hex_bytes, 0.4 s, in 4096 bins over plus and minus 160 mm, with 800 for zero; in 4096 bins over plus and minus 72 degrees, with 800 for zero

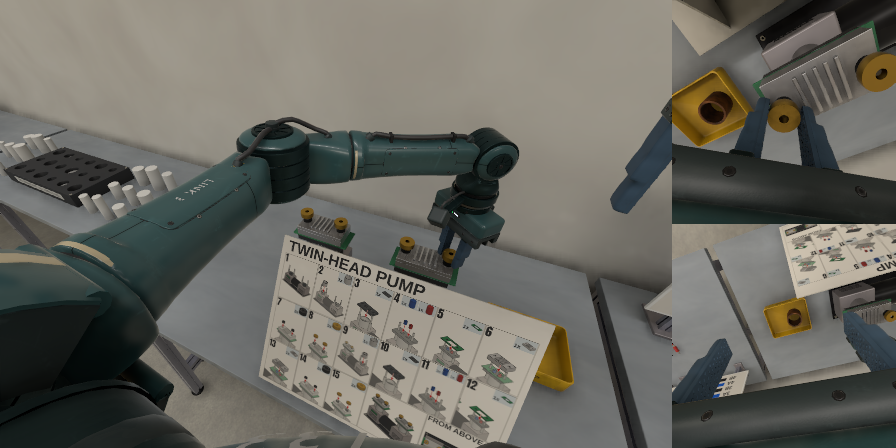R 294 136 170, 0 100 0, -88 0 48, 110. L 219 401 385, 0 100 0, -40 0 92, 29. Base. Head 29 40. Camera 614, 0 64 77, 100 0 0

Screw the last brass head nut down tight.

8008008008008008000008008008007FC804D30FFF800800800800800
